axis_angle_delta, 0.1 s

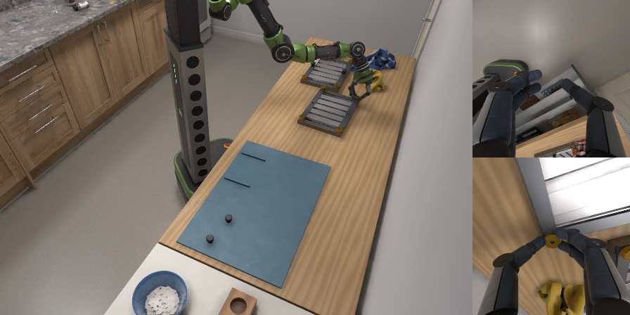R 610 -466 905, 0 0 -100, -44 90 0, 15, tips 0 -17 145, 12 14 146, -12 16 146. L 541 475 998, 0 0 -100, 100 -4 0, 30, tips 0 24 145, 12 -23 146, -12 -23 147. Base. Camera -544 -1564 1904, 30 66 -69, 91 -41 0

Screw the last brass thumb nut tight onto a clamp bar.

right position: 0.0 0.0 0.0; rotation: 0.00 0.01 -1.00 10.5; gripper: 0.0; thumb: 0.0 2.3 -1.2; index: 0.0 -2.0 -0.9; middle: 0.0 -2.1 -0.9
left position: 0.0 0.0 0.0; gripper: 3.0; thumb: 0.0 -0.1 0.0; index: 0.0 0.0 0.0; middle: 0.0 0.0 0.0
base: 0.0 0.0 0.0
